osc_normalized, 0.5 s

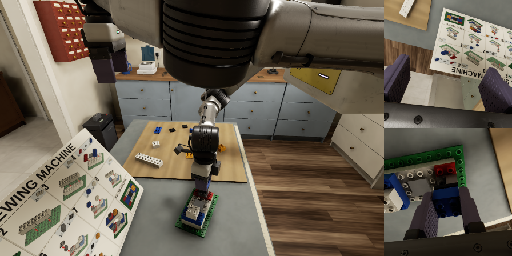R 386 77 86, 0 0 -100, -41 -91 0, 31. L 614 49 442, 0 0 -100, 0 100 0, 94. Base. Camera 437 516 549, -3 -86 -50, -100 3 0

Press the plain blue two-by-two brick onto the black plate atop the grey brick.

[0.002, 0.011, 0.000, 0.000, 0.000, 0.000, 0.99, 0.000, 0.000, 0.000, 0.000, 0.000, 0.000, -1.00, 0.000, 0.000, 0.000]
